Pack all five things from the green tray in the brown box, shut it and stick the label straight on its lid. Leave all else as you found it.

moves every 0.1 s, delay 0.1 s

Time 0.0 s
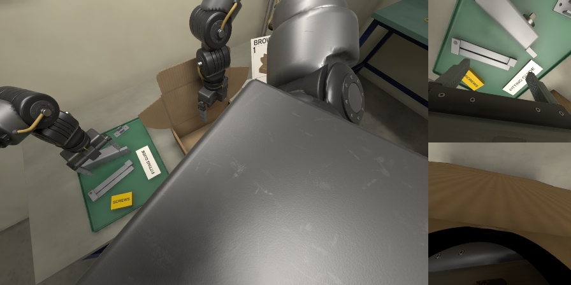C562 R502632355500600500558500581110e533514377 L403646309500600500558500581110e396559252 E445562

hold
L499500499
L493499496500502501500
L484497490500504501500
L473495483499507502500
L462493475499510503500
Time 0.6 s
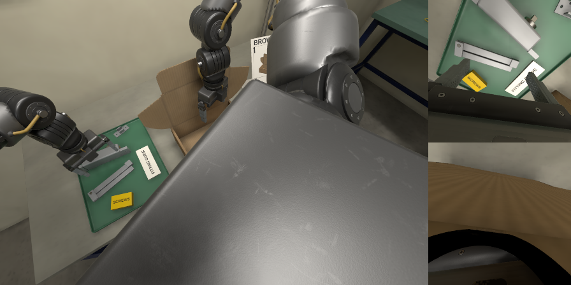C562 R502632355500600500558500581110e533514377 L400646307499600500560501580110e394559250 E445562

L455491468499512503500
L449489460498514503500e471484465
L447487451497516503500e470479459
L446484444497518502500e469478451
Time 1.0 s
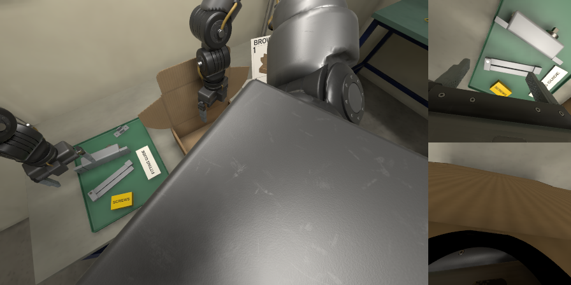C562 R502632355500600500558500581110e533513377 L381642294494600499573505568110e383553238 E445562

L448483437497519501500e470478443
L452484430496519501500e474479438
L459483427496520500500e479478435
L468485426497520499500e484483433
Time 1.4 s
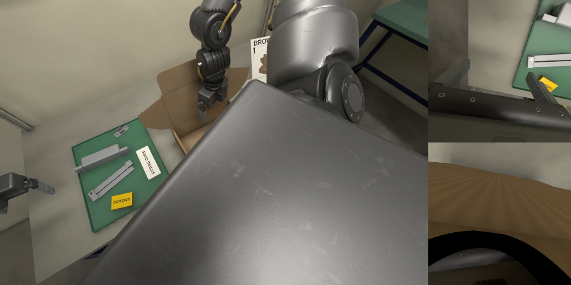C562 R502632355500600500558500581110e533514377 L359636268491600496589510545110e371545215 E445562

L476486427498520498500e490483434
L484489430498519497500
L492491434499518496500
L499493441500517496500e503493443
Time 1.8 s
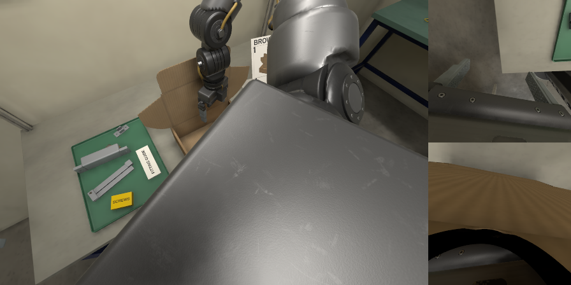C562 R502632355500600500558500581110e533513377 L348629238492600496598508517110e366537186 E445562

L504496448500515496500e506494449
R500500500 L507497456501513497500e508497455
L509499465502511497500e509499461
L508499474502509497500
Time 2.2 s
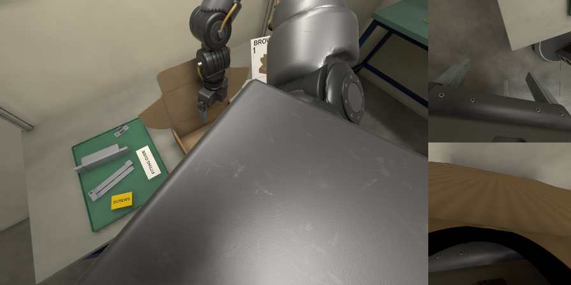C562 R502632355500600500558500581110e533514377 L349628217497600497600503497110e368536163 E445562

L507500482501507498500
L504500490500504499500
L502500496
hold
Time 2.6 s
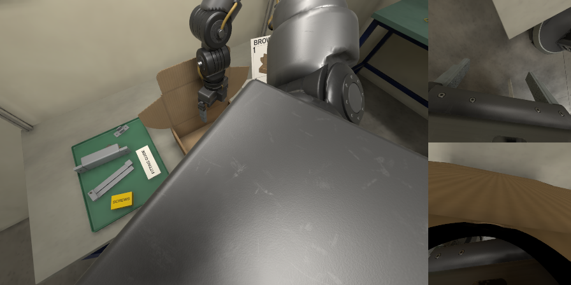C562 R502632355500600500558500581110e533514377 L352628207500600500599500484110e371535154 E445562

hold
hold
hold
B495500501
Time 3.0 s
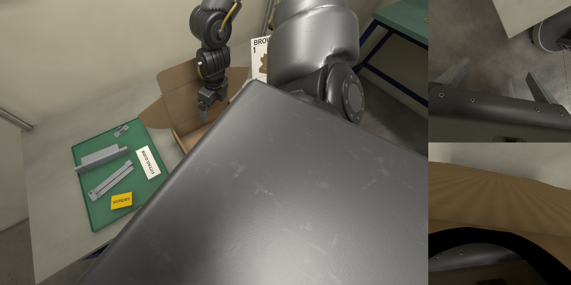C562 R502632355500600500558500581110e533514377 L352628206500600500599500484110e371535153 E445562

B486500503
B475500505
B464500507
L504497497 B454500509
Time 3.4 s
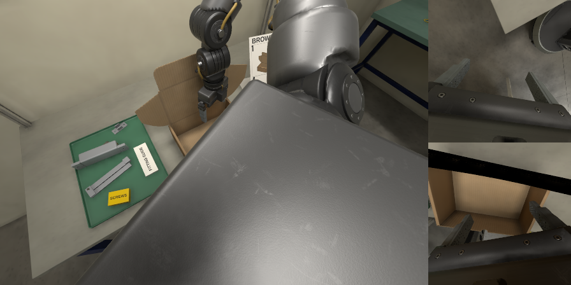C562 R502632354500600500558500581110e534513376 L353628206500600499599500484110e372535152 E445562

B447499511
B440499513
B436499513
B433499512
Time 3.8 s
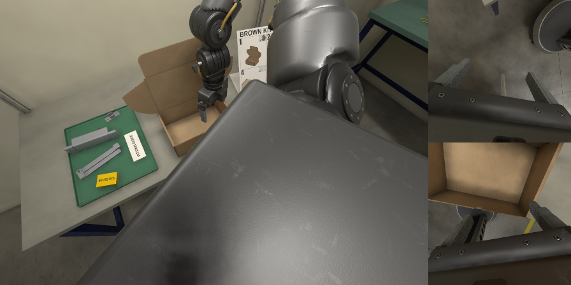C562 R502632355500600500558500581110e531514379 L352628206500600500599500484110e368535156 E445562

B432499513
B432499513
B435499513
B440499512
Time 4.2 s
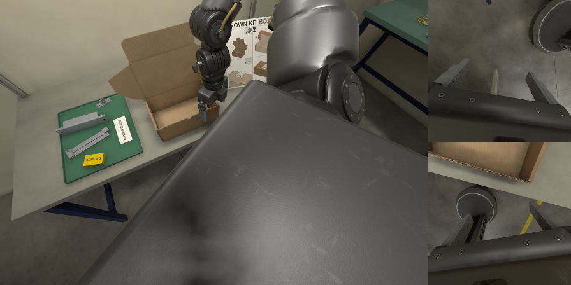C562 R501632355500600500558500581110e530514379 L352627206500600500599500484110e367535157 E445562

B447499510
B457500508
B465500506
B476500505
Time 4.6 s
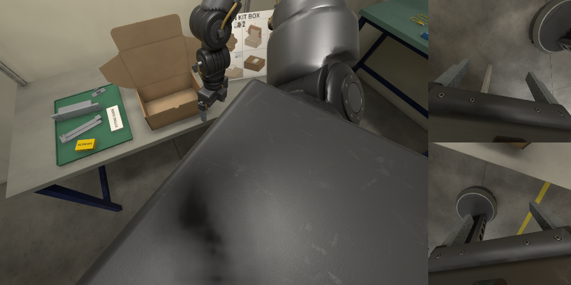C562 R501632355500600500558500581110e531514379 L352627207500600500599500484110e369536155 E445562

B487500503
B497500498
B507500489
B515500477
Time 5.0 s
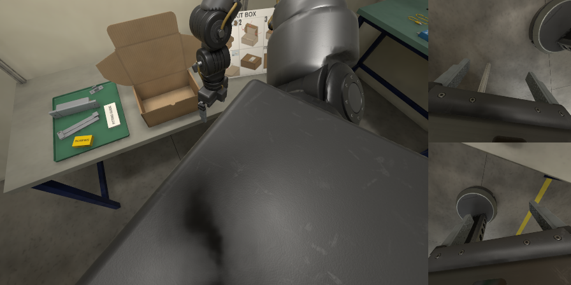C562 R501632355500600500558500581110e532514378 L352627207500600500599500484110e371536154 E445562

L498501503 B522499465
L499500504 B528499454
R502501502 B534498444
B539498436
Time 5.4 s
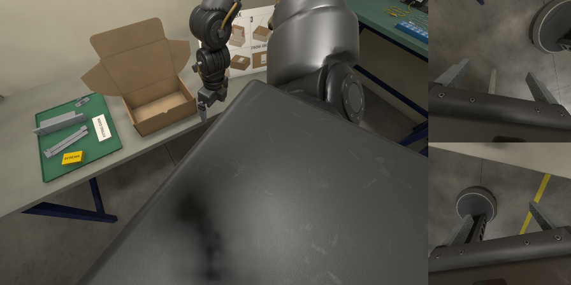C562 R502632355500600500558500581110e531514377 L352628207500600500599500484110e374535150 E445562

L500500502500501500500 B543497430
B545497426
B547497422
B548497421
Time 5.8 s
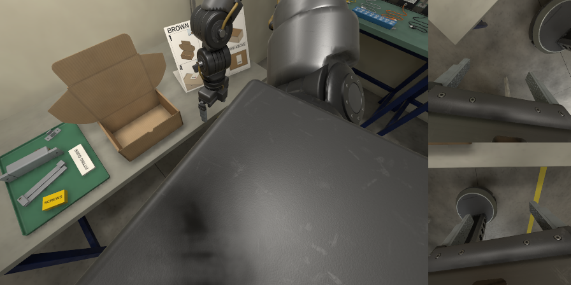C562 R502632355500600500558500581110e532514376 L352628207500600500599500483110e375535149 E445562

L501499501 B547497422
B543497427
B539497434
B535498442
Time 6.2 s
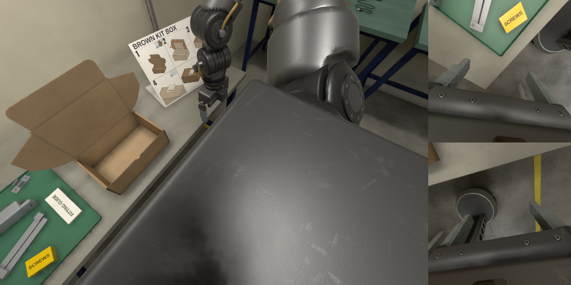C562 R502632354500600500558500581110e532514376 L352628207500600500599500483110e375535149 E445562

B531498451
L501500498 B524499462
L500500498 B516499474
R500499498 B509499485
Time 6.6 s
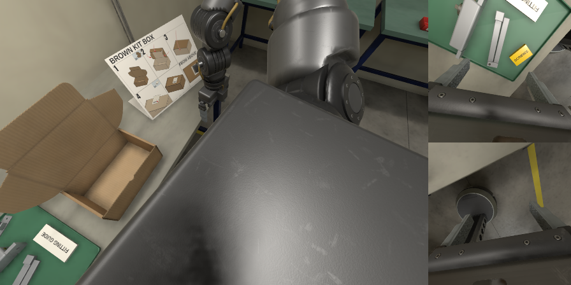C562 R502632354500600500558500581110e533514376 L352628207500600500599500483110e373535152 E445562

L502499496
hold
hold
R499500500 L500500500500499500500
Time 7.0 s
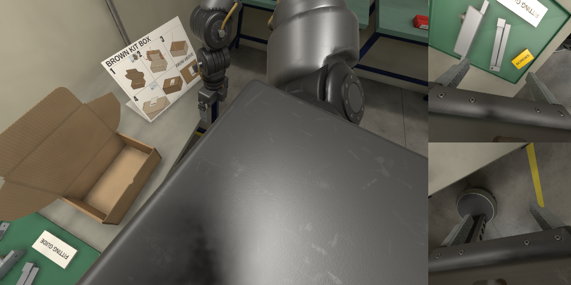C562 R502632355500600500558500581110e533514377 L352628206500600500599500483110e371536154 E445562

hold
hold
hold
hold
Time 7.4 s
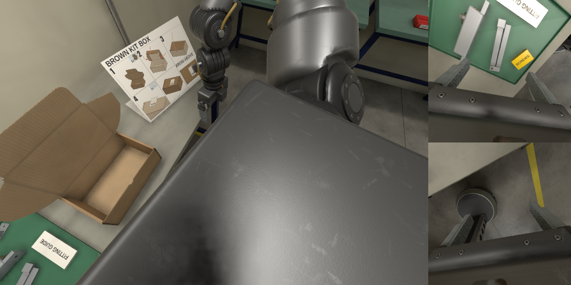C562 R502632355500600500558500581110e533514377 L352628206500600500599500484110e371536153 E445562

B500500500 E502500
E515499
E541498
E575496
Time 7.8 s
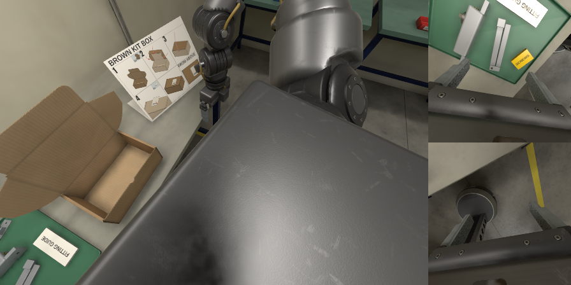C562 R505632355500600500560500580110e537514376 L351628211500600500598500481110e368536158 E447562

E607495
E631494
E645493
E648493
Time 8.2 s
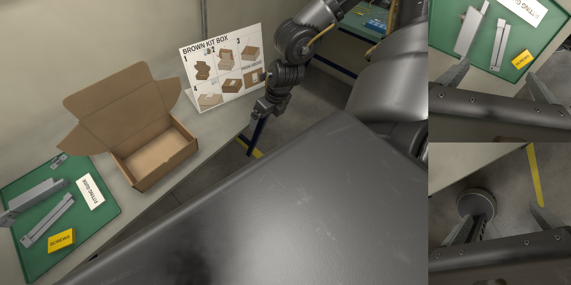C561 R549632345500600500585500552110e587514353 L354628267500600500585500447110e350536211 E468561

E640493
E619494
E590496
E554498
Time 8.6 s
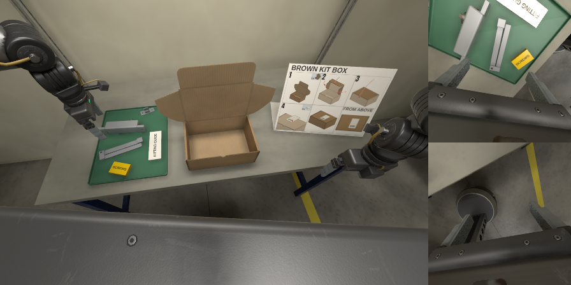C559 R604633298500600500600500495110e640514283 L399629344500600500540500408110e364536300 E503559

hold
hold
hold
hold
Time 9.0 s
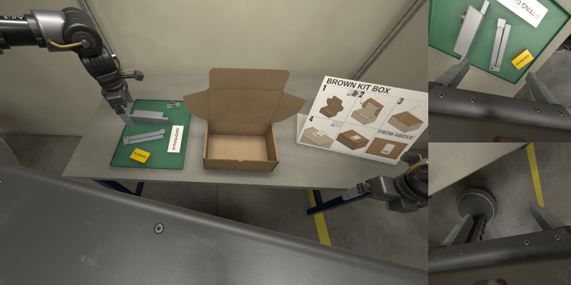C559 R615633277500600500597500476110e647515257 L422629361500600500522500402110e380537324 E514559

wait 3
R501500500
R503499499
R505498499
R508497498
R511497497
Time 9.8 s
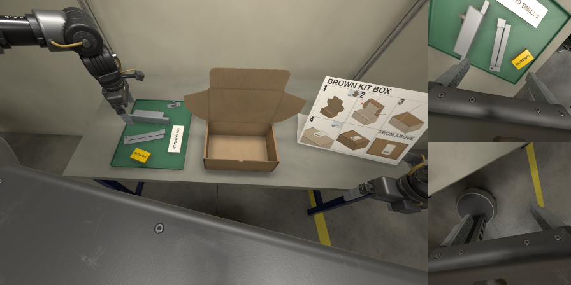C559 R616633277500600500597500476110e648514255 L422629361500600500522500402110e380537325 E514559

R513497495
R515496495
R517495494e504496482
R517495493499500501500
